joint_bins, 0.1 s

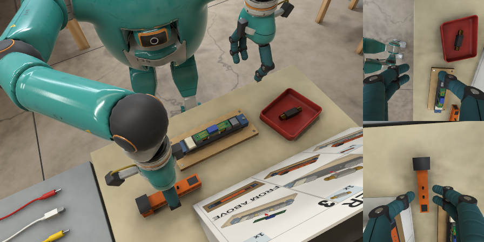R joints 126 32 -74 59 97 -98 -142, 603 -2 926, 0 0 -100, -95 -30 0, 33, tips 0 -25 146, 12 25 147, -12 25 147. L joints 148 92 -93 131 -60 90 86, 367 224 980, 0 -1 -100, 95 31 0, 55, tips 0 37 145, 12 -35 147, -12 -35 147. Torso joints 357. Base. Camera 786 51 1423, -55 0 -83, 13 99 -9

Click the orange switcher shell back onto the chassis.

127 128 128 128 127 129 128 68 128 128 128 128 128 128 128 128 128 128 128 128 128 128 128 128 110 128 128 128 128 128 128 128 128 128 128 128 128 128
